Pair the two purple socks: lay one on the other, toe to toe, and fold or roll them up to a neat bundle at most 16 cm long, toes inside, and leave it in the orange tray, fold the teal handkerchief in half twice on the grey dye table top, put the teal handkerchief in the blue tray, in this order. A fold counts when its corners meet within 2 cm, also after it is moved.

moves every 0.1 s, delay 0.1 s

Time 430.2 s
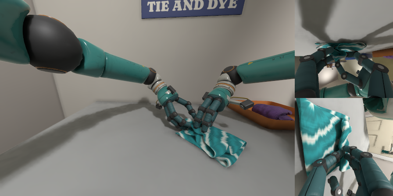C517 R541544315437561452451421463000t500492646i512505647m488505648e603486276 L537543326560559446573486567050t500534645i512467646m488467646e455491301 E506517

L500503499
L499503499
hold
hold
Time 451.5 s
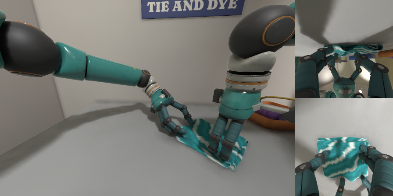C517 R551546302512599512421517441076t500453645i512546647m488546647e610462272 L531544320560558445573486567050t500534645i512467647m488467646e442493302 E506517

R502501498
Li500499500
Rm500499500
R501502500500499500500
Rm500500501 L499501500
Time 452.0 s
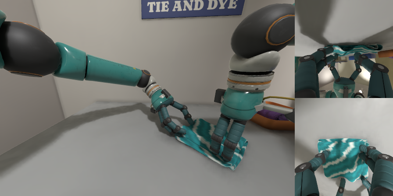C517 R551546301513599512421517441076t500453645i512546647m488546647e611462272 L531544320560558445573486567050t500534645i512467647m488467646e442493302 E506517

R501500500m500500501 L499500500
R500498500t500503500i500497500m500496500 L498499502
R498494503499499500500t500504500i500495500 L495496506
R495489508498499501500t500504500 L492493510500500499500
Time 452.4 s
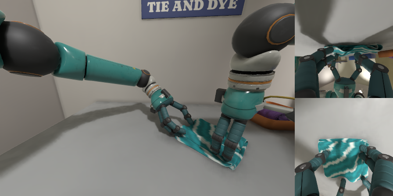C517 R551545301512599512421517441075t500454645i512546647m488545647e611462272 L530544320560558446573487567050t500534645i512467647m488467646e441493302 E506517

R491487515497500503500t500503500i500498500 L489494515i500501500
R487489521496500504500i500499500m500498500 L488497518i500501500
R485494525496500504500t500503500i500497500m500497500 L491499514
R484499526496500504500t500501500i500499500m500499500 L494501509
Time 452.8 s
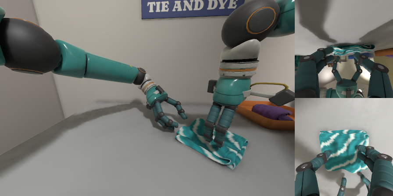C517 R548541307509599507421511440067t500458645i512542647m488542647e608461274 L526542326561558446573486567050t500534645i512467647m488467646e443491302 E506517

R484502526496500504500t500499500
R485504524497500504500
R489505518498500504500t500499500 L500500500
R493505512499500503500
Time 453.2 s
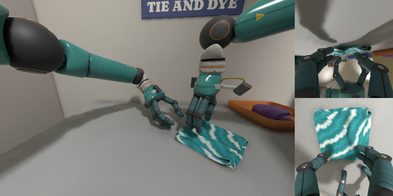C517 R541541318503600501421503439066t500458645i512541647m488541647e601464280 L524542328561558445573486566050t500534645i512467647m488467646e444491302 E506517

R497503506
hold
hold
L497500498
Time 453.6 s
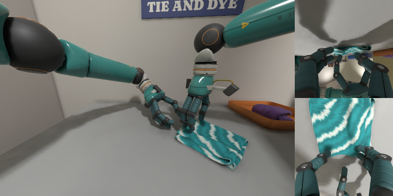C517 R539542321500600500421500439066t500458645i512541647m488541647e599465281 L524542328561558446573486566050t500534645i512467647m488467646e444491302 E506517

R500500500 L494500495
L489499492
L485498489
L487498491
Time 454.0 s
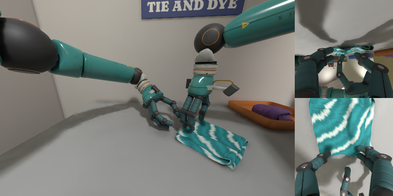C517 R539542321500600500421500439066t500458645i512541647m488541647e599465281 L521542326561558446573486567050t500534645i512467647m488467646e435491302 E506517

L491499494
L497499497
L499499499
hold
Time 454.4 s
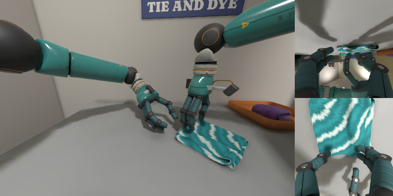C517 R539542321500600500421500439066t500458645i512541647m488541647e599465281 L518541324561558446573486567050t500534645i512467647m488467646e432491302 E506517

hold
R498500497501500499500 L504500500
R497499493502500497500 L509499500
R495499487504500494500e494491503 L515498501
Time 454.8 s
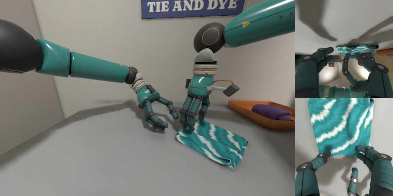C517 R538542320501600501421502439066t500458645i512541647m488541647e599465281 L519541324561558445573486566050t500534645i512467647m488467646e432491302 E506517

R493500484506500492500 L520499501
R492502484506500492500 L523501500500501501500
R494505486505501492500 L522504500
R496508491504500495500 L517506500
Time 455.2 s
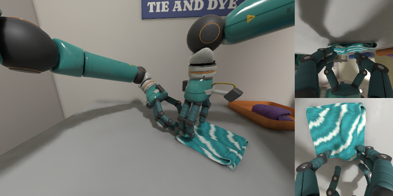C517 R536543314512599510422516440066t500458645i512541647m488541647e596462283 L527541324560558445574487566050t500534645i512467647m488467646e441491303 E506517

R497509495502500497500 L510508500
R498507498 L505507500
R499505499 L501506500
R500503500 L500504500
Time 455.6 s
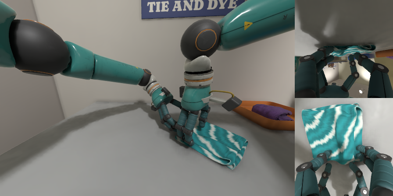C517 R535546312517598512422521441066t500458645i512541647m488541647e593464284 L531544324560558445574487566050t500534645i512467647m488467646e447492302 E506517

R500502500 L500502500
hold
hold
L499501500
L498501499
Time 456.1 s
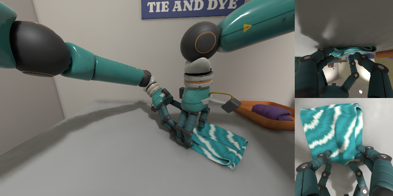C517 R535546312516598512422520441066t500458645i512541647m488540647e593464285 L531545324560558445574487566050t500534645i512467646m488467646e448493302 E506517

L497501498
R501501501501500500500m500501500 L497501497
L497501497500499499500i500498500
L496501497
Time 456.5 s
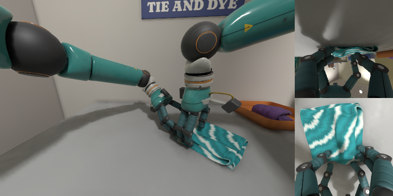C517 R535546312516598513422520441066t500458645i512541647m488541646e593464284 L530545323560558445574486566049t500534645i512469646m488467646e445493302 E506517

L496501497i500496501
L496501498
Ri500501500 L497501498i500495501
R501502500
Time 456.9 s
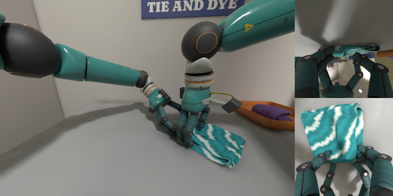C517 R535546312516598513422520441066t500458645i512541646m488541646e593464284 L529545322561558445573486567049t500534645i512469646m488467646e442493302 E506517

hold
Li500495501
hold
Li500494501
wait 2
Ri500501501m500500501 Li500494501
L499502500501500500500
hold
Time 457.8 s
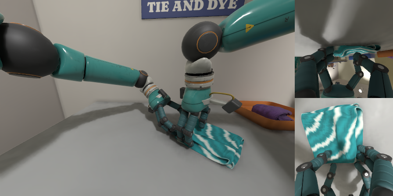C517 R535546312516598513422520441066t500458645i512541647m488541647e593464284 L528545321561558446573486567050t500534645i512468647m488467646e441493302 E506517

Li500494501
R501502501
hold
Ri500501500
hold
L499502499
hold
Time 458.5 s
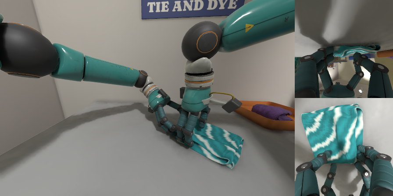C517 R535546312516598513422520441066t500458645i512541647m488541647e593464284 L528545321561558446573486567050t500534645i512467647m488467646e441493302 E506517

L498502498
L498502498i500493500
Rm500500499 L498502498
hold
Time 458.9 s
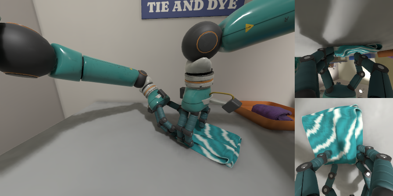C517 R535546312516598513422520441066t500458645i512541647m488541647e593464284 L528545321561558446573486567050t500534645i512467646m488467646e439493302 E506517

hold
Ri500501499 L499501500i500495501
Li500496501
Ri500501500m500499501
Li500497501
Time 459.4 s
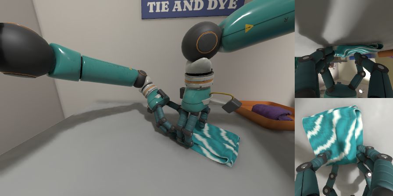C517 R535546312516598513422520441066t500458645i512541646m488541646e593464284 L527544320561558446573486567051t500534645i512465647m488467646e439493302 E506517

Li500498501
R500500500 L500501500
R501497500 L500499501i500498501
R502493499500500499500 L498496502i500498501
R504487499499500500500i500499500 L494494503i500499500
R507482498498500502500 L488493504500500500500i500502499
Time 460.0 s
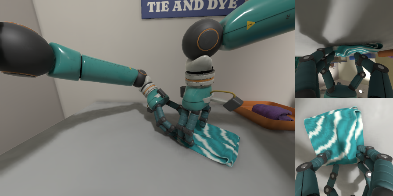C517 R535545312516598513422521441066t500458645i512542646m488541647e594463284 L527544321561558446573486567052t500534645i512464648m488467646e438493302 E506517

R512479497497500504500 L484494504i500503499
R516479498496500506500 L483497502
R517482498496500506500 L484499501
R513488498496500504500 L489500500i500501500
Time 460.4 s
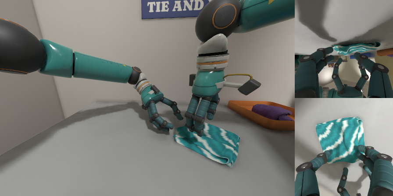C517 R541535311510599508421512440066t500458645i512541646m488541647e603458277 L520542322561558446573486567050t500534645i512466647m488467646e432491302 E506517

R508493499497500502500 L493500500
R503498500499500501500
R501500501
L500501500
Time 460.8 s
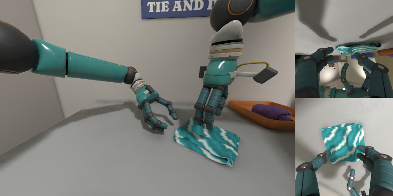C517 R544533311507600505421508440066t500458645i512541646m488541647e606457276 L517541322561558446573486567050t500534645i512467647m488467646e430491302 E506517

R500500500
hold
Rt500502500i500497500m500498500 L500500500
R500500500499496500500t500511500i500489500m500489500 L498496502499501502500
R500500500499491500500t500512500i500488500m500488500 L494490505499503505500
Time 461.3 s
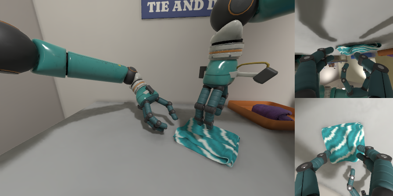C517 R544533311507600505421508439064t500459645i512540646m488539647e606457276 L517541322560558446573486567050t500534645i512467647m488467646e430491302 E506517

R501499501499482501500t500512500i500488500m500488500e502497498 L488480509499504508500
R501499501498473502500t500508500 L483472513499505511500
R500498501497469502500t500504499i500497499m500496499 L478469517501505511500
R500498501497467501500t500502500i500499500m500498500 L474470519504504510500
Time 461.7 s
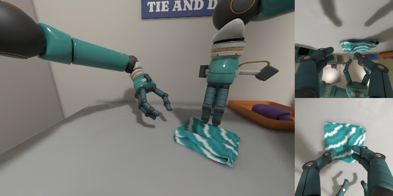C517 R544532311503600504444505417037t500473646i512527646m488527647e607457275 L511532327549565442578497562050t500534645i512467647m488467646e434484304 E506517

R495499502497468501500t500501500m500498500 L471471519507502509500
R488499504498470501500t500505499i500497500m500496499 L470471519509500508500
R476499506499474501500t500503500i500496500m500497500 L472474518509500507500
R465499508499478500500t500501500i500499500e472501519 L475478516507500506500
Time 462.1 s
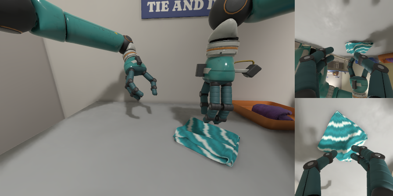C517 R540531312500600500487500401032t500476645i512525646m488523646e605458276 L498519336539577449580500560050t500534645i512467647m488467646e432472305 E506517

R459499510500480500500t500504499i500497499m500496499e464500522 L483485512505500504500
R456499510500481500500t500499500i500500501m500499500 L490491507503500502500
R456500509500483500500t500503500i500497500m500497500 L496497502
R455498510501483500500t500499501i500501501m500501501
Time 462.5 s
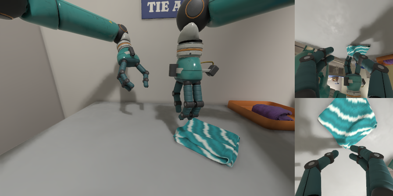C517 R520531317500600500520499402027t500478645i512523647m488521646e587460287 L491514340534582454580500560050t500534645i512467647m488467646e429465305 E506517

R455499510501482500500i500499500 L500500500
R455499510500482500500
R456499510500482500500m500501500
R456499510500482500500
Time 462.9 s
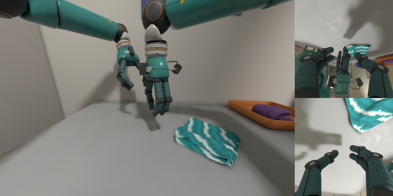C517 R503531321501600499543499410028t500477645i512523647m488521647e573461291 L491513340534582454580500560050t500534645i512467647m488467646e429465305 E506517

R456499510501479501500
R456499510501476501500
R452498512501471501500t500497500 L508499497500500499500m500510500
R447497513501466500500t500492501 Li500505500m500521500
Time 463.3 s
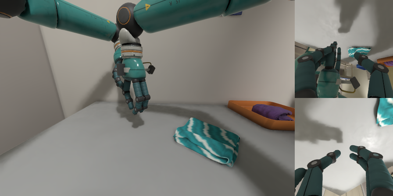C517 R486531325499600500569501428020t500485645i512522647m488522647e556464293 L487514342532583454581502559064t500534645i512463646m488443645e429465305 E506517

R449498510500464497500t500491501 Li500500501m500538501
R449498509500464495500t500493501 Lm500549504
R504500498499504499500t500495500 L502500500500499501500t500507500i500492500m500554507
Rt500497500 Lm500556504
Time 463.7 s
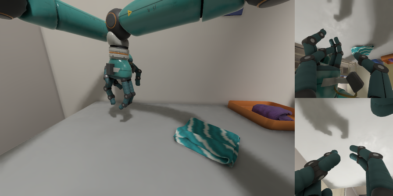C517 R474531334487599506589514456031t500475646i512522647m488522647e544466292 L484512343533581451585498552065t500534645i512472646m488433641e429466305 E506517

R509500478494508493500t500499500 L508505495501494504500t500505500i500485500m500555500
Li500481500m500558498
Rt500502500 Li500473501m500551496
R499500501501500500500 L500499500499501499500t500504500i500466500m500548496
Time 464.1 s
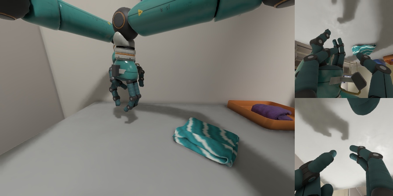C517 R478531331489599504586512450033t500473646i512522647m488522647e551465294 L485513341531581450584501554061t500541645i512478645m488446644e430465305 E506517

Rt500504500 Li500462499
R504499500 Lt500503500i500457498
Rt500504500 Li500452497
Li500447496
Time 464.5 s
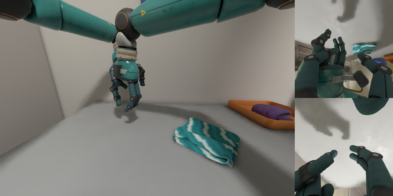C517 R478531331486599506586515451030t500475646i512522647m488522647e553466294 L486512341530580448586501551062t500544645i512480645m488450645e431465305 E506517

Rt500503499 Li500444494
Li500440491m500545494
Lt500497500i500444493m500548493
R502500499t500502500 L499501500i500444492m500549493
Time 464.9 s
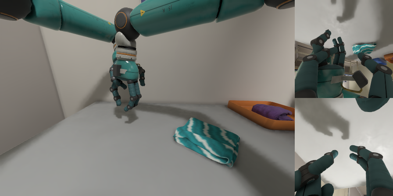C517 R478531331487599506586514451029t500477645i512522647m488522647e552466293 L486513340530580448586500550065t500544645i512476646m488448645e431466305 E506517

R504500499 L496500501i500444492m500550492
R507500499 L494500502i500443491
R509500499 L493499502
R510500499t500503500 L490499503500499502500i500442491m500550491
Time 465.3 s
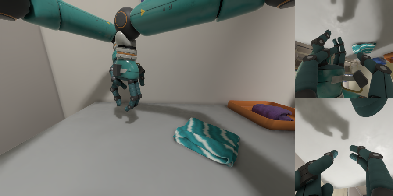C517 R479531330488599505586513451029t500476645i512522647m488522647e552466293 L486513340531580448586499551062t500541645i512476646m488449645e430466305 E506517

R499501501501501500500 L500501501500500501500
Rt500504500 Li500440491m500549490
hold
hold
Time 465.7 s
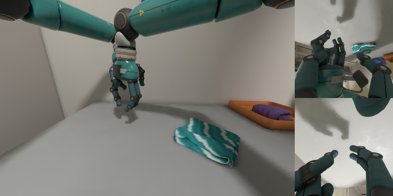C517 R479531331488599505587513452028t500477646i512522647m488522647e552466293 L486513340531580449586499551063t500541645i512475647m488449644e430466305 E506517

hold
hold
R501500500502502498500 L499501501499499503500t500492500i500491501m500517501
Lt500488500i500501500m500507502
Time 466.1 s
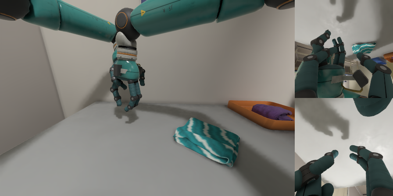C517 R479531331487599505586514451028t500477646i512522647m488522647e553467293 L486513340531580449586499550062t500541645i512475647m488449645e430466305 E506517

Lt500488500i500504500m500504502
Lt500488500i500503500m500504501
Lt500488500m500503501
Rt500499500 Lt500497500i500499500
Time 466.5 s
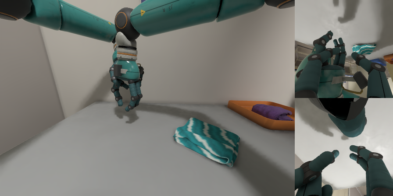C517 R479531331488599506586513450026t500479645i512522647m488522647e552466293 L486513340530580448586501551044t500526645i512484646m488446646e431466305 E506517

L500500500500500500500t500501499i500501500m500506501
Rt500498500 Lt500495500i500499501m500502501
Rt500498500 Lt500495499i500501500m500504501
R499499500501500500500
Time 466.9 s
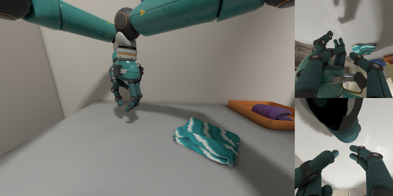C517 R479532331488599506585513450027t500478645i512522647m488522647e552466293 L485513340530580449586501552039t500521645i512485646m488444646e430466305 E506517

Lt500499500i500499500m500501500
Rt500499500 Li500501500m500503500
L501500500t500498500m500504501
hold
Lt500499501i500498501m500502501
Lt500499500i500501500m500504501
hold
Lt500499500i500501500m500502501
Lt500498500i500501500m500504501
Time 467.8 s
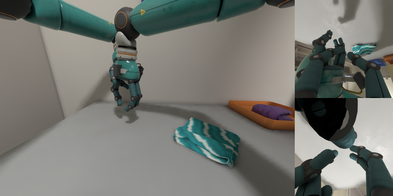C517 R479531331488599507585514450029t500476645i512522647m488522647e553466293 L486513340530580448586501551034t500516645i512487646m488442647e431466305 E506517

hold
Lt500498499
Lt500499500m500502500
Lt500498500i500501500m500503501
Rt500501500 Lt500499500
Lt500501500i500499500m500501500
Lt500499500i500501500m500504501
hold
Lm500504501
hold
Lt500501500i500499500m500501500
Rt500499500 Lt500499500i500501500m500503501
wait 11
R500501500 L500500501
R501502499 L498498501
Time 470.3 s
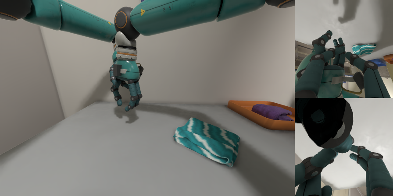C517 R479531331488599507585514450029t500477645i512522647m488522647e553466293 L486513340530580448586501551029t500512645i512490646m488441647e431466305 E506517

R503503499 L497497501
R504504499 L497496501m500503500
R504505499t500501500 L496496501m500500499
R503504499 L496496501t500499500i500501500m500501500
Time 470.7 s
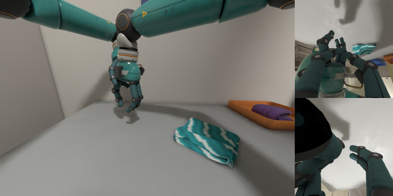C517 R480533331488599507585514450029t500476645i512522647m488522647e554467293 L485512341530580449586501551028t500512645i512490646m488444647e430465305 E506517

R503504499 L496496500t500498500i500502500
R504503500 L497497500t500506501i500494501m500506500
R504503500 L497497501t500506501m500511500
R504503499 L497496501m500511499
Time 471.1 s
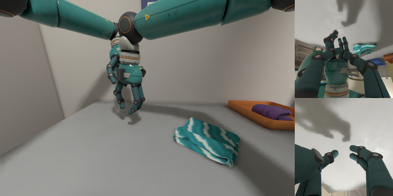C517 R482534330488599507585514450028t500477645i512522647m488522647e555467293 L483510341530580449586501551029t500514645i512488647m488447647e430465305 E506517

R503503499 L498497500m500511500
Lm500512500
Lm500512500
L500500500t500497499i500503499m500500499
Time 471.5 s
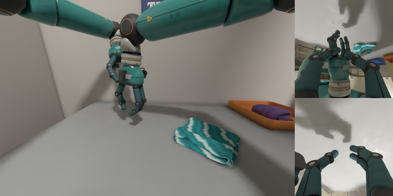C517 R483535330488599507585514450028t500477645i512522647m488522647e556468293 L482509341530580448586501551028t500517646i512484647m488459647e429464305 E506517

Lt500496499i500504499m500499500
Lt500497499i500503499m500502500
L500500500t500498499m500505500
hold
Li500501500
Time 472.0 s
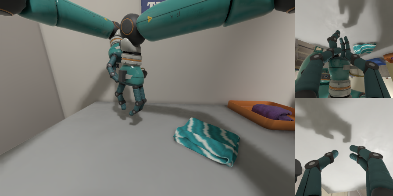C517 R483535330488599507585514450028t500477645i512522647m488522647e556468293 L482509341530580448586501551022t500513644i512487646m488460647e429464305 E506517

hold
hold
hold
Lm500502500
Li500501500m500503500
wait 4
R502500499 L498499501
R505500499 L496498501
R510500498 L492496502t500501501i500498500
